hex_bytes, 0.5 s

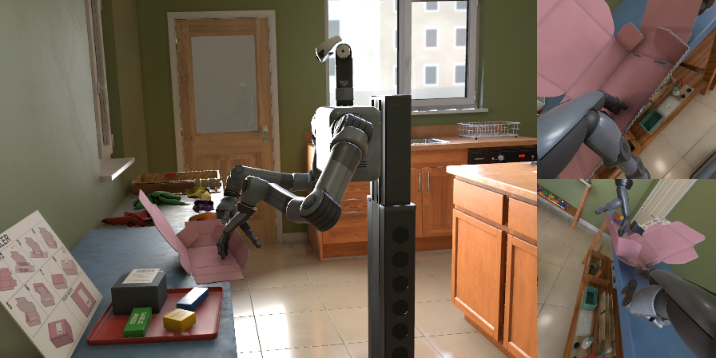R -186 538 2061, -5 99 -14, -35 -15 -92, 0, tips 36 81 87, 33 141 99, 6 41 65, -13 37 59. L -113 518 1707, 24 97 -2, 97 -24 -6, 96, tips 17 13 122, 29 -107 123, 6 -112 124, -18 -107 121. Base. Camera 1351, -1 16 99, 100 4 0

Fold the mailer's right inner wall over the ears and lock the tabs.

6B2B1B6A66C88CC411FFF8008008008038167E48008008008008008007FE7FC7FD80080080000080080080080080080080084680F800800800800800800
